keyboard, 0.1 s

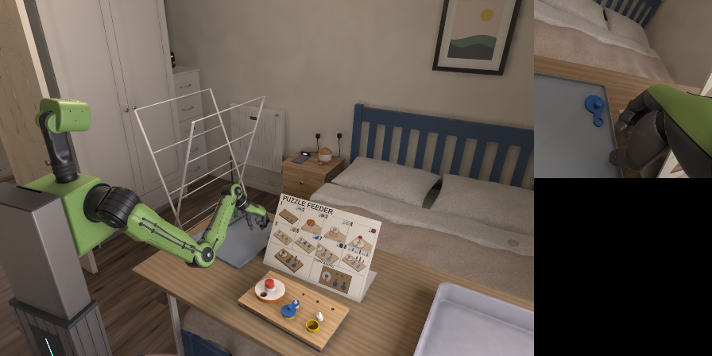R -60 892 1352, -1 100 1, 96 1 29, 27, tips 15 26 125, 24 68 126, 6 68 126, -10 40 66. Base. Camera 995, -1 44 90, 100 2 0

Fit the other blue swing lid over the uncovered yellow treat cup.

> d12 f7 w15 q2
